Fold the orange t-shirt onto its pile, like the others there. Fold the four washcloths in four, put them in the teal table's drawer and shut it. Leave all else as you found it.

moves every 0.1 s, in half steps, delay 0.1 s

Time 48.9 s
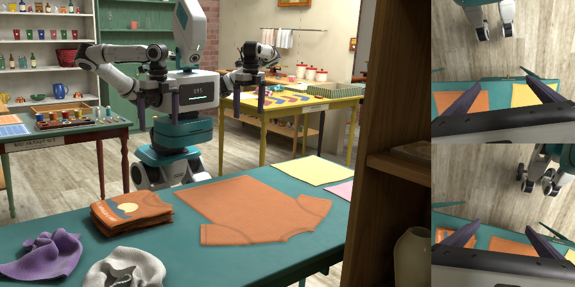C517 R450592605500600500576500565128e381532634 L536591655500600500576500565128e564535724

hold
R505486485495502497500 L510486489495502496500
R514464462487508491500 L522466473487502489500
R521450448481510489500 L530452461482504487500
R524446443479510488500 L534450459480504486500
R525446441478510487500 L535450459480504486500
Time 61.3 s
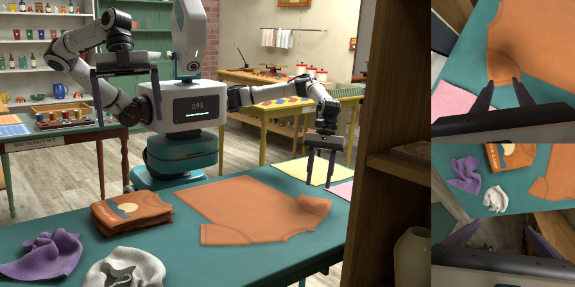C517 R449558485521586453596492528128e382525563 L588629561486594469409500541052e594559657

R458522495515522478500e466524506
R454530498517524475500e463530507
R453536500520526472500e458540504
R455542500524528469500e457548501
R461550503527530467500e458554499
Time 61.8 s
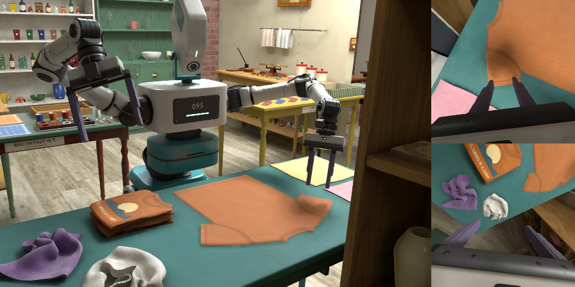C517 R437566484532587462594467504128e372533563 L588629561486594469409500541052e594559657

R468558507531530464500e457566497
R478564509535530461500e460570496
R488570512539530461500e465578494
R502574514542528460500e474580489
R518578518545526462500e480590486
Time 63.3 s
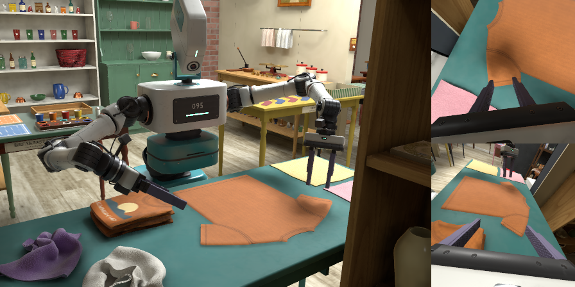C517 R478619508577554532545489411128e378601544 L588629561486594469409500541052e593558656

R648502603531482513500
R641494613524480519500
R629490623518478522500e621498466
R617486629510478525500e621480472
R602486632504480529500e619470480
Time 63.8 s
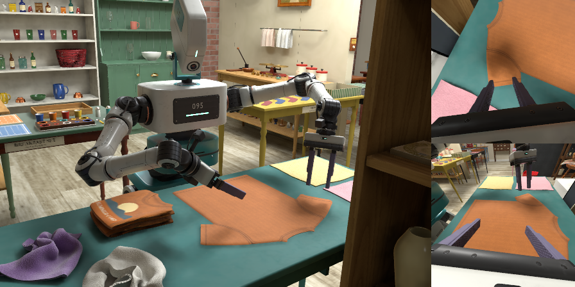C517 R515618540559556559560519422128e410607533 L588629561486594469409500541052e593558656

R585490631497482530500e617462488
R569494627491484531500e613454497
R556500623485486531500e608446506
R542506614479490530500e599446515
R530510602475492528500e596440522
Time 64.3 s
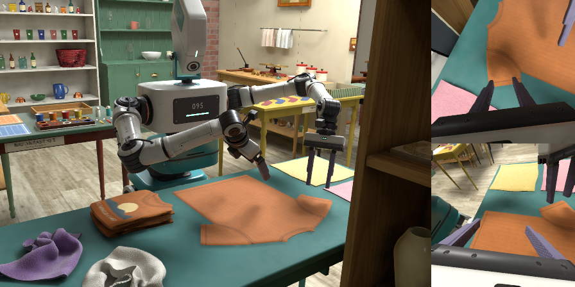C517 R535617575529574560564532430128e442595532 L588629561486594469409500541052e593558656

R520514590472494524500e583442527
R513520578472496522500e575446532
R508522566468498520500e569444536
R504524555467500517500e559446538
R500524545469502514500e550454538
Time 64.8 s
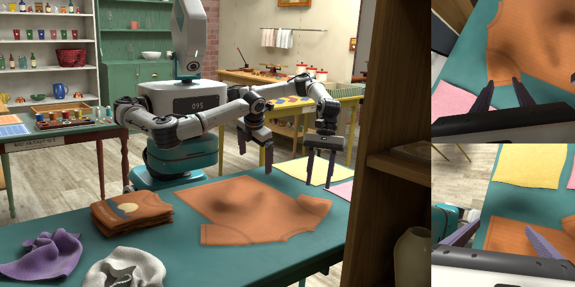C517 R539622597509592537561525424128e465579541 L588630561486594469409500541052e593558656

R499522535471502510500e545456540
R498522526471504508500e539460539
R497518519475504506500e533466536
R496516513479502506500e525472530
R496514509482502505500
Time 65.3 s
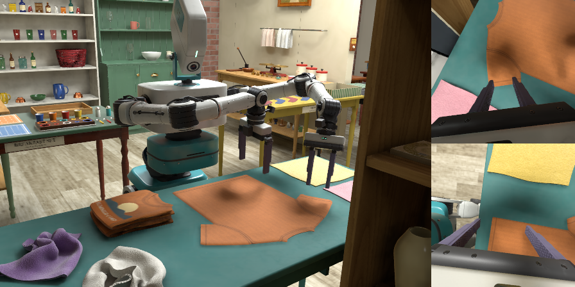C517 R538628605501599511557508418128e477568552 L588629561486594469409500541052e593558656

R499512506486502502500
R498510504488502501500
R499504502493500501500
hold
R500500500
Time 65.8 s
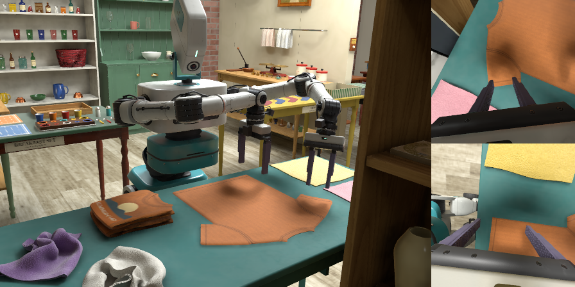C517 R538630606500600500556500417128e481564557 L588629561486594469409500541052e593558656

hold
hold
R500510500500500500460 L500510500
R500518500500500500460 L500518500
R500524500500500500460 L500524500
R500526500 L500524500
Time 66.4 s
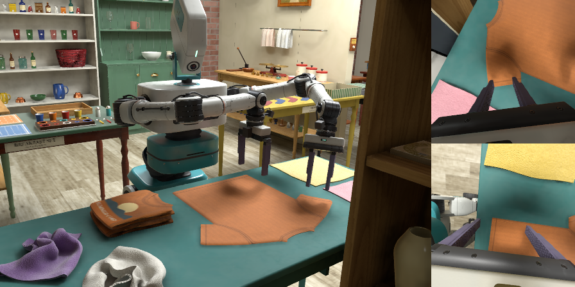C517 R537632606500600500556500417128e481565557 L588631561486594469409500541052e594559656

R500526500500500500460 L500526500
R500524500500500500464 L500524500
R500522500 L500522500
R500518500 L500518500
R500514500 L500516500
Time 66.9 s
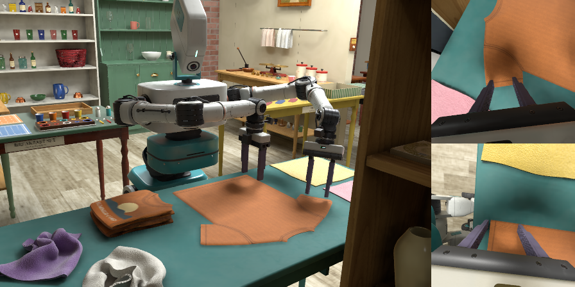C517 R537639606500600500556500417071e481568557 L588638561486594469409500541052e594561656

R500512500 L500512500
R500508500 L500508500
R500506500 L500508500
hold
hold
R503506495500500500493 L496506503502500501493
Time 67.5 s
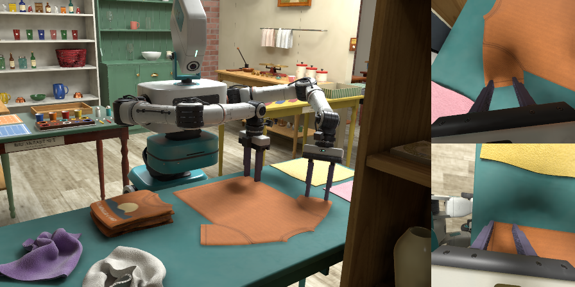C517 R537641606500600500556500417052e481569557 L588640561486594468409500541052e594562655

R508506488 L494506504
R510506485 L491506505
R508506484 L491506505
R507506486 L493506505500500500493
R507506486498502499493 L494506504
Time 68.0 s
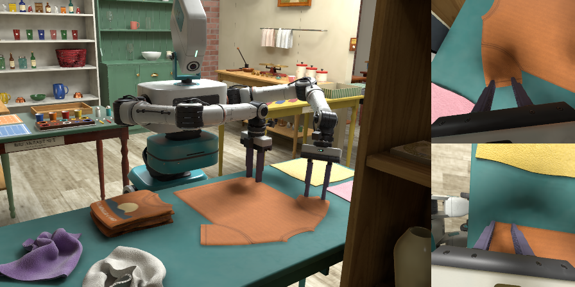C517 R539641604500600501556501417045e481570556 L586640561486594468409500541038e594562656

R506506487 L494506504502500501493
R505506489498500499493 L494506504
L496506503502500501493
R502506496500500500493
L499506502502500501493
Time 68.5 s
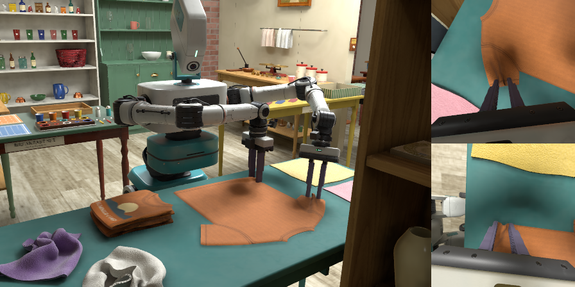C517 R540641602500600500556500417024e481570556 L585640562486594468409500541024e594562656

R502506496500500500493
L500506500500500500493
R501506498498500499493
L502506501502500501496
R501506498500500500496
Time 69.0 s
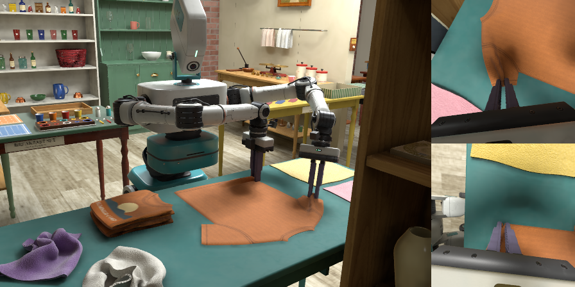C517 R540641602500600500555500417011e481570556 L585640562486594468409500541005e594562657

L499506502500500500497
R501506498500500500497
hold
hold
hold
R497494496503500495500 L493486496505508498500
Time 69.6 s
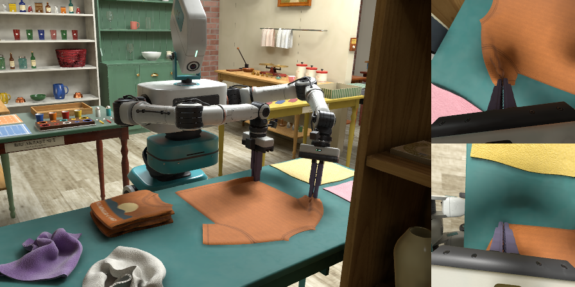C517 R540641602500600500555500417003e481570556 L585640562486594468409501541004e595562657

R492482494505500489500 L485466490508516497500
R488474492508500488500 L478452485506518496500
R488474492508500488500 L478454487506518496500
R488478492508500488500 L477456484506520496500
R487478491508500488500 L473460482506520496500
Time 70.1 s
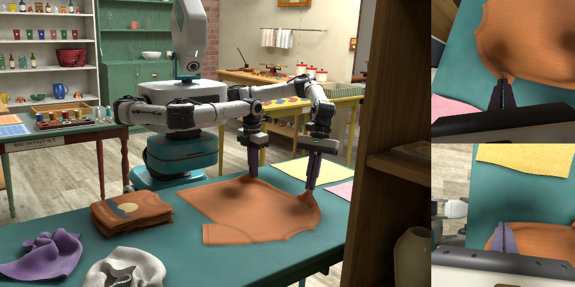C517 R538636600510599506555500417003e475569549 L581630559485596476416500554004e592558651

R485480490508500488500 L471462481506518496500
R485480490508500488500 L469464481505518494500
R483482489510500489500 L468468480505518494500
R483484489510500489500 L466470479504518495500e471478459
R483486489508500488500 L465474476504518495500
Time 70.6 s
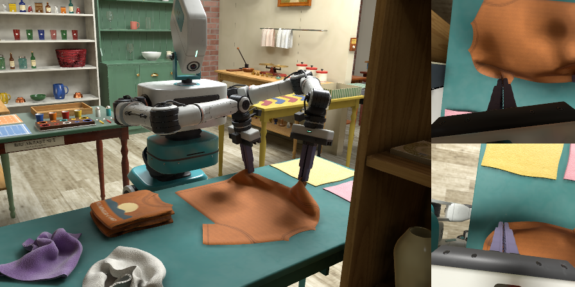C517 R534631597521597514555500417003e464569540 L573621553485598484426500567004e587553641

R483488489508498488500 L465478476504520495500
R479490488507498490500 L462482477504520495500
R479492488507500490500 L460486476505518494500
R479492488508500488500 L460490476504518493500
R480494486508500488500 L461494474503518495500
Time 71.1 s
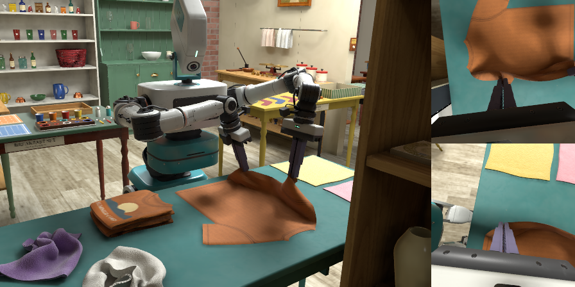C517 R529628594531593521556500417003e451572533 L563615547488599491439500579004e578550629

R480498486508500488500 L461500474503518495500
R481500489508500488500 L461504474504520493500
R481502489508500488500 L461508474504520493500
R482504487508500488500 L465510476503518495500
R488504492 L478508487502510496500
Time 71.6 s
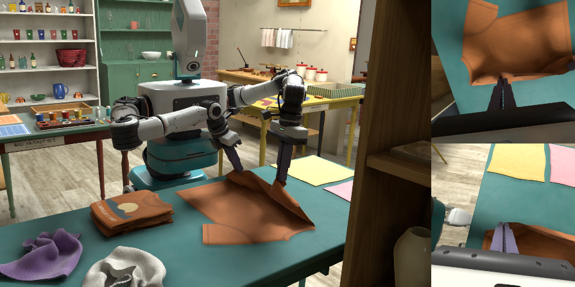C517 R523627590541587528556500417003e437577529 L552616540492600496454500589004e568551618

hold
hold
R500500500
hold
hold
hold
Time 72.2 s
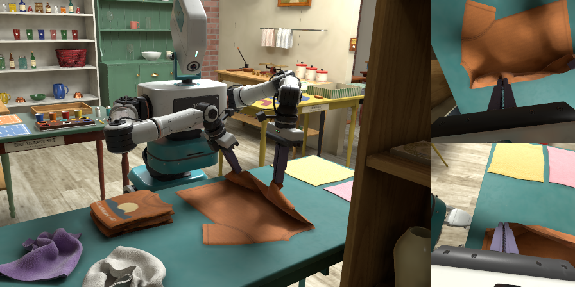C517 R523627590543586529556500417003e433579528 L550616539493600497456500590004e565551615

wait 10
R498502499504500491500 L494508495502508496500
R495504497510500485500 L487518489504514493500
R492504498511500481500e443526499 L482524487503514490500
R494506499511500481500 L484526488503514490500
R494510499512500484500 L486526488502514492500
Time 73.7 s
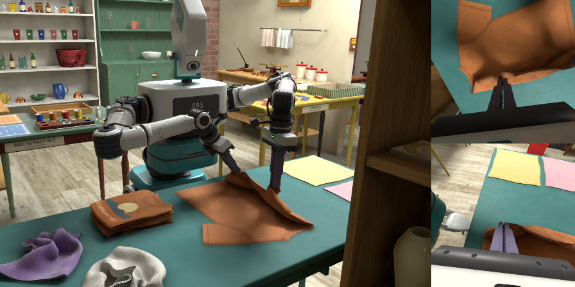C517 R521628589552578534555500417003e425583527 L548620536498600499464500593004e561553612

R492512498512500484500 L484530488502516492500
R492510498511500481500 L486530488502516492500
R491512500511500481500 L486532488502518492500
R492516498511500483500 L486534488501520494500
R492520498511500483500 L486538488501520494500
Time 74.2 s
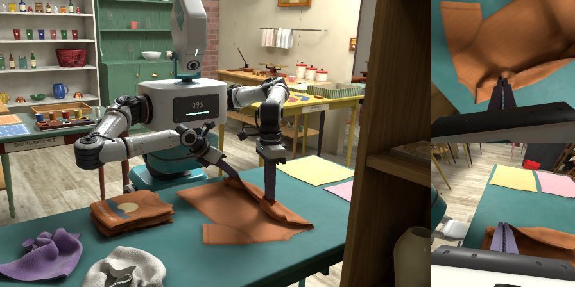C517 R519631589564565542555500417003e409592529 L544629533506600501479500598004e555556606

R491522500511500483500 L486540488501520494500
R491520500512498486500 L486540488501518494500
R494512499506498492500 L492526494500512496500
R498506499502500496500
R499502502
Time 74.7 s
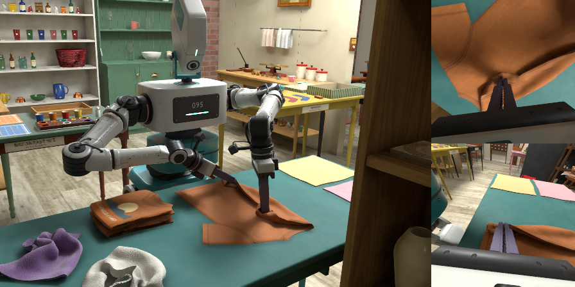C517 R517636589571553547556500417003e399599533 L541637531511599501494500600004e550562603

hold
hold
hold
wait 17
R506498505 L505500503
R512498512 L512498508
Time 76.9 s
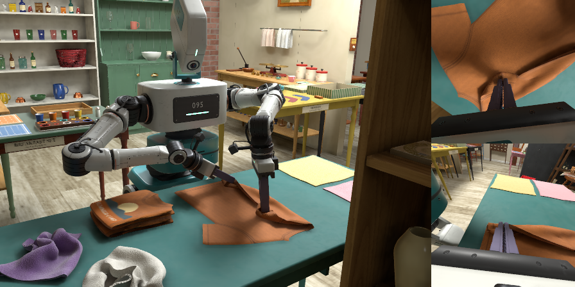C517 R517636589571553547556500417003e398599534 L541637531510599501494500600004e551562603

R513498515 L515496510
R511496514 L513496509
R506496510
hold
hold
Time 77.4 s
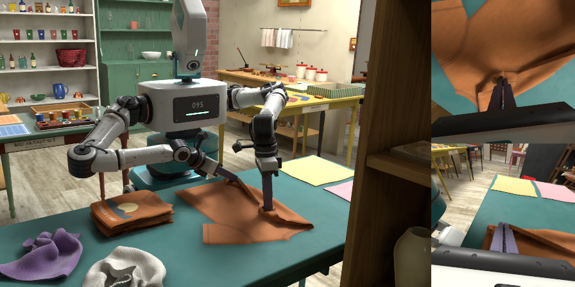C517 R520635592571553547556500417003e402600533 L543636533510599501494500600004e554560605

hold
R496500505500500500540 L501500498500500500540
R492498507500500500540 L500498496500500500540
R487498505500500500540 L497496492500500500540
R482494500499500502540 L494492490500500500531
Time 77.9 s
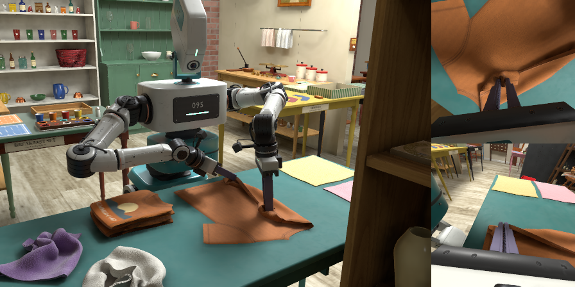C517 R519635593571553547556500417012e402600533 L544636532510599501493500600025e553560605

R471484490498500504522 L486478488
R462474477496500507500 L479464488
R455460469491500513500 L477450489498492504500
R451446465488500521500 L483440494499484506500
R448438461485500526500 L490430502500482509500
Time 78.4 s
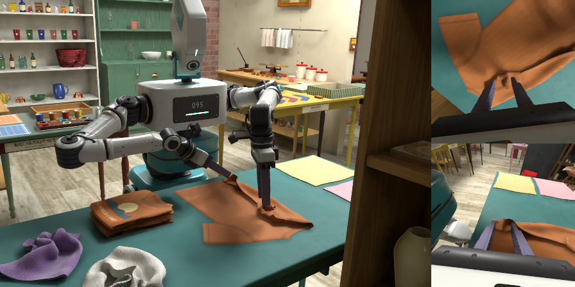C517 R509628588567560544555500417043e394593533 L539627529509600500489500599046e548559603

R450438462485498526500 L493430505500484509500
R469458478489498517500 L496456505499490506500
L499484502
R498500499
hold
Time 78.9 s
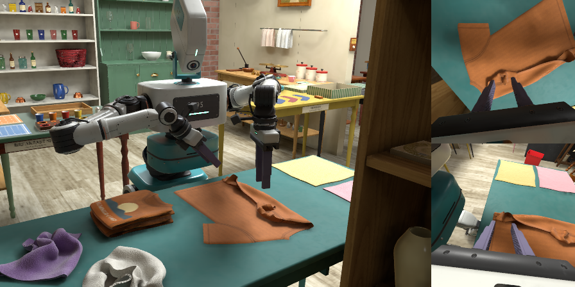C517 R501617581557573538556500417045e393582532 L538615530503600501480500598046e546554603

R500500500
hold
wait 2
R513504509492500512489e552480481 L502502501500500500491
R527506518486500524500e599462466 L506504501e502500505
R531506518481500529500 L510504503499502502500
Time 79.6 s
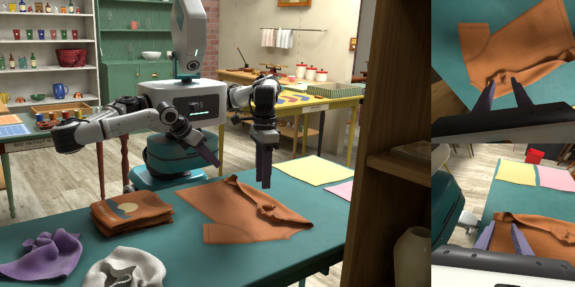C517 R502618582554576537556500417045e396581531 L538616530503600501480500598046e546554604

R528506516481500529500 L510504503
R527508518482502527500 L507508504500502500500
R525506517481502526500 L508510502500502500500
R523506516480500528500 L508510502499502502500
R523506516481500529500 L508510502499502502500
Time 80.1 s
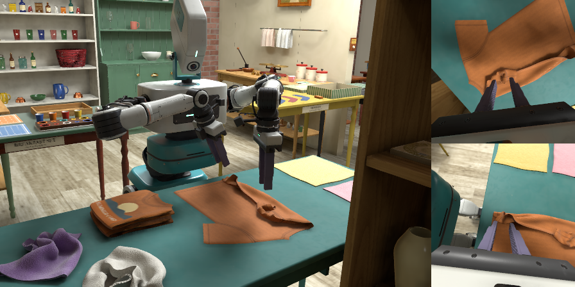C517 R509619587532592521555500417034e428568528 L540617531503600500481500598037e549554605

R524506514482500527500 L508510502
R522508513482500527500 L508512502500502500500
R521508512482500527500 L508514502500502500500
R519510511482500527500 L508516502499502502500
R519514511482500527500 L508518502499502502500
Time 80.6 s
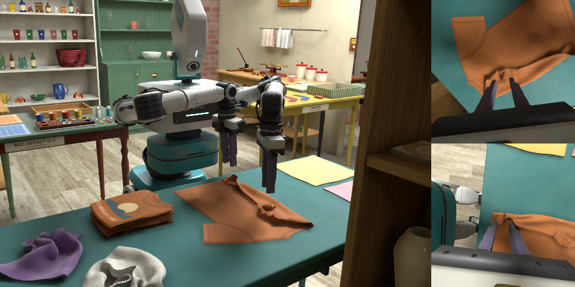C517 R516621591506600504555500417034e456558538 L542620531502600500483500599037e552555605

R518516513482500527500 L508520502502504501500
R517518511483500525500 L509520500
R513514506487500518500 L506520501499502502500
R505506503494498508500 L504514502
hold
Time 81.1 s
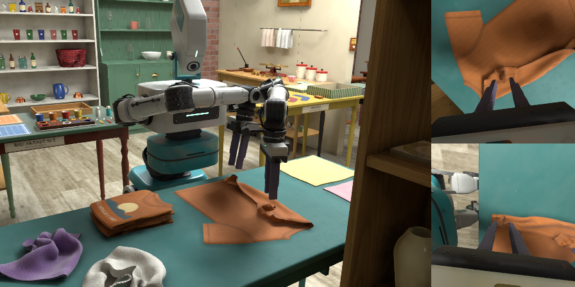C517 R520625594482598489555500417034e474556553 L545626532500600500486500599037e554558606

R500500500 L498500499
hold
R502502501501500498492 L500502500500500500496
R505512504503502495500 L503510499
R509522509505502489500 L507520499
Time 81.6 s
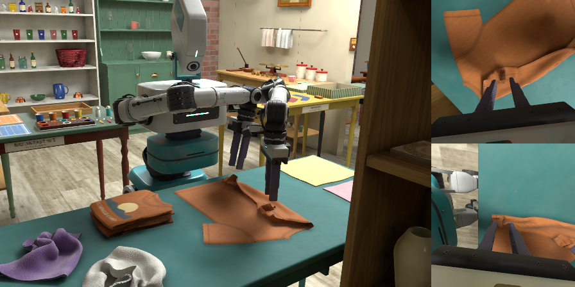C517 R520626594483598488556500417033e475556553 L545627532500600500486500599037e555558606

R511526510508500488500 L510524498
R509528509508500488500 L507524499500502500500
R505528504506500492500 L504524500
R501528503503500495500 L500524500
R500526500502500496500 L500524500
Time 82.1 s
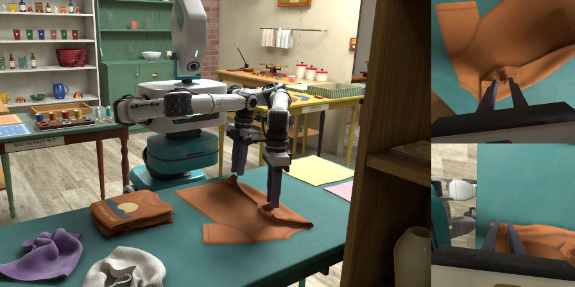C517 R522633596491599494555500417026e473560550 L546633531500600500487500599033e556561606

R500526500 L500522500
R500516500 L500514500
hold
R500500500 L500500500
hold
R500500500500500500493 L500500500500500500493
R498500499 L500502500
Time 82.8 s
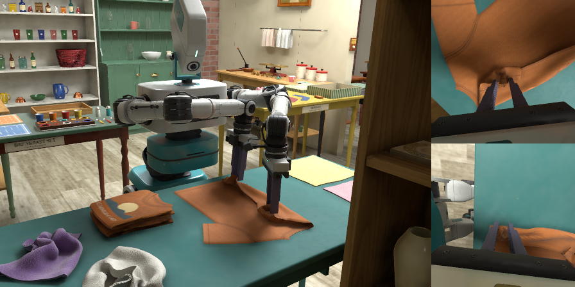C517 R522638596493600495555500417026e472563549 L546637531500600500487500599033e556563606

L500504500
R499500497500500500493 L500504500
L500502500500500500493
R500500500500500500496
L500500500500500500493
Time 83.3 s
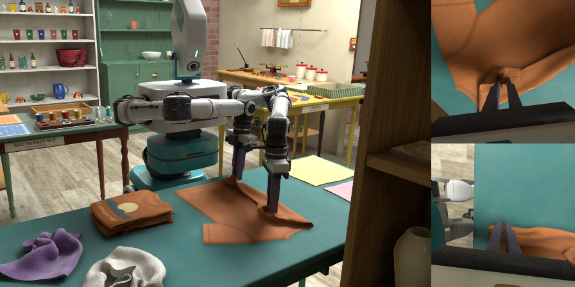C517 R522638596493600495555500417005e472563548 L546638531500600500487500599018e556564606

R500500500500500500497
L500500500500500500496
hold
L500500500500500500497
hold
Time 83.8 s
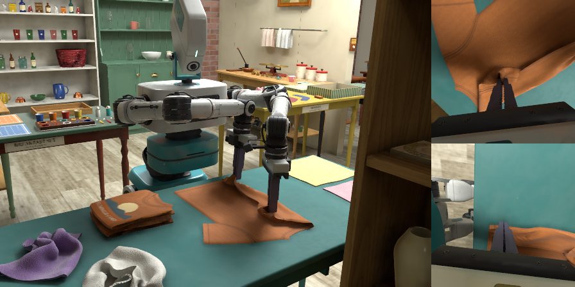C517 R522638596493600495555500417002e472563548 L546638531500600500487500599004e556564606

hold
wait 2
R501492507501500498500 L507482504500494500500
R500484513502500496500 L516464508500490500500
R499478515502500496500 L522456511500488500500
R499478515504500497500 L522460511500488500500
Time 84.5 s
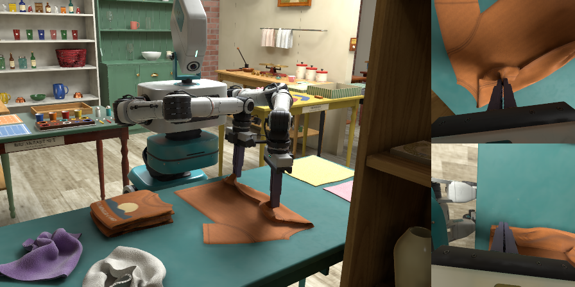C517 R522635598494600496555499417002e472562548 L549633533500600500482500598004e557562607

R497480514504500497500 L522464511500488500500
R496480513504500495500 L525466512502488501500
R496480513504500493500 L527466513502488501500
R494480513504500493500 L529468514500486500500
R494480513506500492500 L531472515500484500500
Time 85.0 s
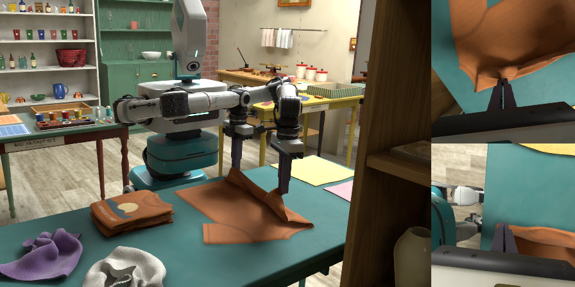C517 R521630601499600499555499417002e470559548 L555623536500600500471500596004e561556610

R494480513506500492500 L533474514500484500500
R494482513506500492500 L535476515500484500500
R494482513506500492500 L534478517501484498500
R496490509504500495500 L522486511500490500500
L507496504500496500500
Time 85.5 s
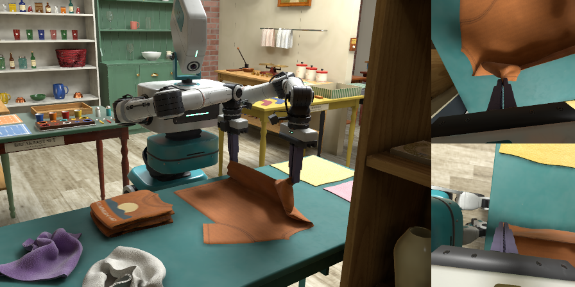C517 R519625604507600504555500417002e466558545 L564616540500600500457500590004e565553615

hold
hold
hold
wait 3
R500500500501500498500
hold
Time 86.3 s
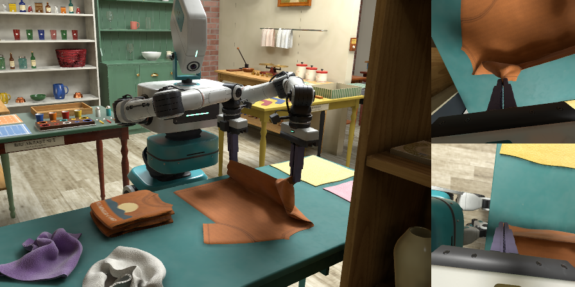C517 R519625605507600505555500417002e466558544 L564616540500600500457500590004e566552615

R493500496504500493500 L492506494500502500500
R485502490511500481500 L478514485500508500500
R479506488518500473500 L469522481500510500500
R479508488520500472500e409534449 L471524481500512500500
R481508489519500474500 L477524484498512499500
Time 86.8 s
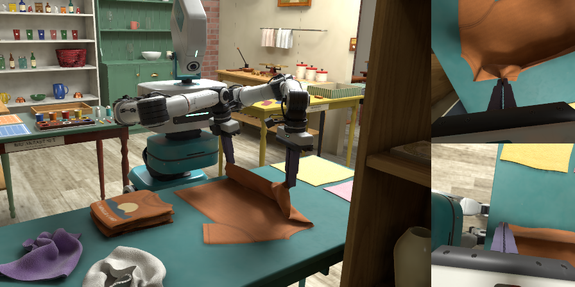C517 R516626603522596514555500417002e455562537 L559620537500600501462500593004e563554613

R481508489518500473500 L478526485498512499500
R480512490518500473500 L479528488500512500500
R480514490518500473500 L481528489500512500500
R483518489518500473500 L483530489500514500500
R485520490519500471500 L485530490500514500500
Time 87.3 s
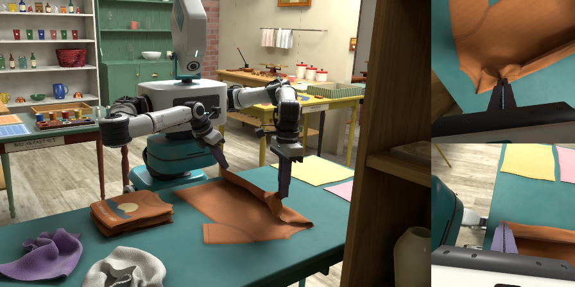C517 R511628600546584530555500417002e429575527 L554627534500600500473500596004e560558609

R484520492520500472500 L484532492500512500500
R484520492519500471500 L486532493500510500500
R486524493518500473500 L487532494500510500500e490512493
R487528496518500473500 L488534492500510500500e489512495
R491522496512500479500 L492524494498508499500
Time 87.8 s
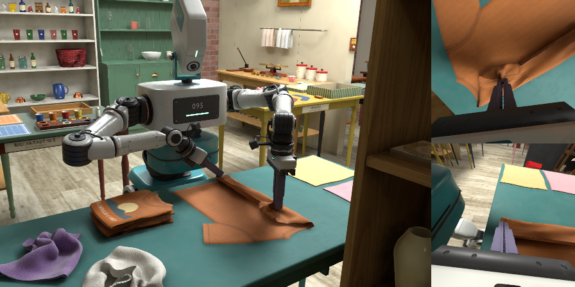C517 R507635598565563544555501417002e400591531 L550636532500600500484500599004e557563606

R497510496507500490500
hold
hold
hold
R499498502498500504500 L502496501
